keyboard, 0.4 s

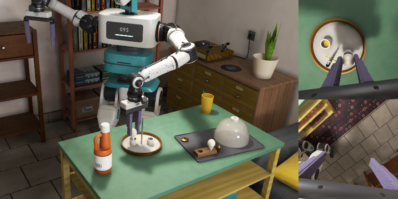R -554 539 1846, 0 100 0, -97 0 23, 128. L -32 838 1455, 0 100 -1, -76 0 -65, 34. Base. Camera 914, 2 42 91, 100 -5 0

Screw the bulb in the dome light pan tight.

L> e48 x6
